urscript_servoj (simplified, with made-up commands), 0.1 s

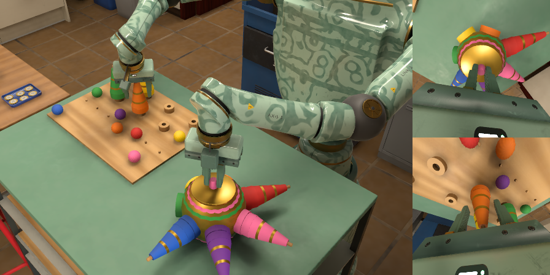R joints 67 66 -68 100 119 -127 -152, 418 -431 947, -18 -20 -96, 75 -66 0, 56. L joints 82 1 -62 56 108 -129 -57, 573 23 1014, 1 -1 -100, -48 88 -2, 16. Torso joints 354. Base. Camera 1050 468 1700, -54 -53 -65, -69 72 -2
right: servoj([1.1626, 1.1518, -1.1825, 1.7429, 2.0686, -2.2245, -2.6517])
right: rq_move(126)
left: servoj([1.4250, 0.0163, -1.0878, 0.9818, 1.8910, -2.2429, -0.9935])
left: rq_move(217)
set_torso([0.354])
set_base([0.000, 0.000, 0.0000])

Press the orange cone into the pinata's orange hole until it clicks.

right: servoj([1.1111, 1.1355, -1.1724, 1.7177, 2.0018, -2.1657, -2.6949])
right: rq_move(133)
left: servoj([1.4179, 0.0204, -1.0881, 0.9873, 1.8831, -2.2359, -0.9952])
left: rq_move(255)
set_base([0.000, 0.000, -0.0001])
